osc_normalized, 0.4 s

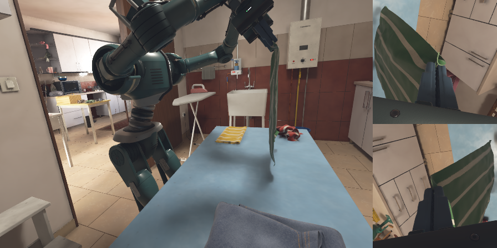R 575 -125 1252, 58 1 -81, -81 0 -58, 1. L 577 119 1255, 59 1 -81, 81 0 59, 2. Base. Camera 574 -763 1172, -40 88 -25, 91 40 -8

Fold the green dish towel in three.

[0.000, 0.000, 0.000, 0.000, 0.000, 0.000, 1.00, 0.000, 0.000, 0.000, 0.000, 0.000, 0.000, 1.00, 0.000, 0.000, 0.000]
